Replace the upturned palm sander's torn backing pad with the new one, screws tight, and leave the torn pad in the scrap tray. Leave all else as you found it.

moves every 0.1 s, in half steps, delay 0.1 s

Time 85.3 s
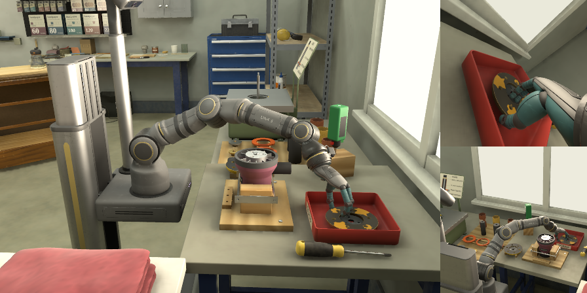C520 R573621472507599485542484411040t513515604i518567605m504567605e493575548

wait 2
Rt499494500
hold
R500506500
R500496500i500501500m500501500
R500478500
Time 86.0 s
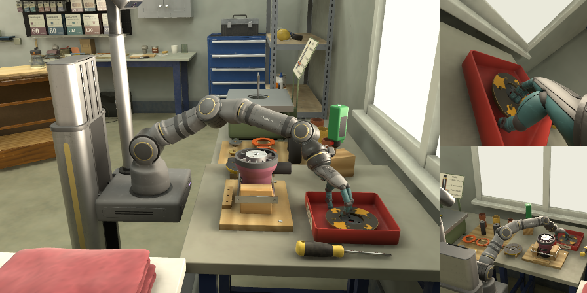C520 R573621472507599485542484411044t512510604i518566605m504567605e493575548

R500444500t500496501
R500406503t500501501
R492386517500506500500t501504500
R481386539500514500500t500505500
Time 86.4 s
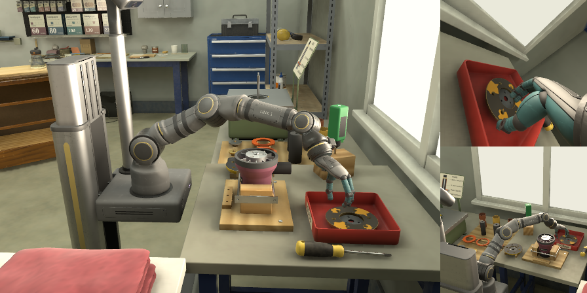C520 R573610473507599485542484411046t512508605i518567605m504567605e492573546

R467400569502524501500
R456426598502534501500
R446446618503542500500e474456602
R440460629503546500500
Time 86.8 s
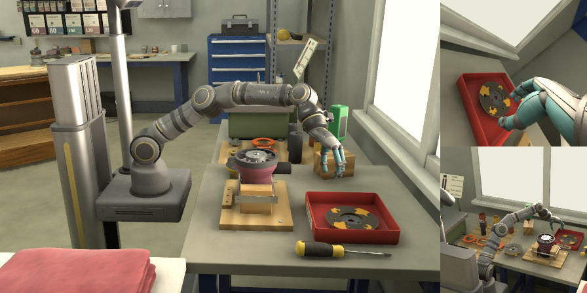C520 R567596486505599485528484405043t512511605i518567605m504567605e488566556

R434468632503548500500
R431474632504548501500
R429482633503548503500
R425492630503548503500
